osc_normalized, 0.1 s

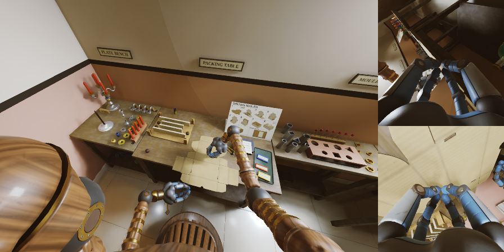R 639 -27 840, -23 41 -88, -28 84 46, 10, tips 0 -15 179, 15 0 179, 0 15 179, -15 0 179. L 347 92 796, 47 -78 -42, -41 23 -88, 10, tips 0 15 179, 15 0 179, 0 -14 179, -15 0 178. Base. Camera 109 19 1754, 64 16 -75, 24 -97 0

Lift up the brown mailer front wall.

[0.007, 0.026, -0.039, 0.018, 0.007, 0.080, 0.89, 0.000, 0.000, 0.000, 0.000, 0.000, 0.000, 0.000, 0.000, 0.000, 0.000, 0.000, 0.000, 0.022, -0.085, -0.056, -0.035, -0.071, 0.026, 0.90, 0.000, 0.000, 0.000, 0.000, 0.000, 0.000, 0.000, 0.000, 0.000, 0.000, 0.000, 0.000, 0.000, 0.000, 0.000]
